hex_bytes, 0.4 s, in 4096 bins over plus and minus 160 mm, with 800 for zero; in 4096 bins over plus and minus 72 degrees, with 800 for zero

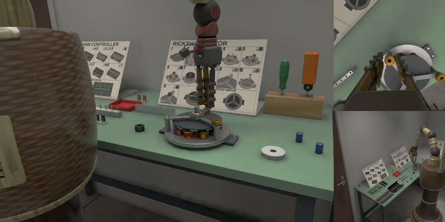R 122 267 882, 0 100 0, 40 0 -92, 33. Base. Camera 361, -2 32 95, 100 5 0

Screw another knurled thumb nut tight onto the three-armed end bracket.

7F57FF8037F77FE2BAC07800800800
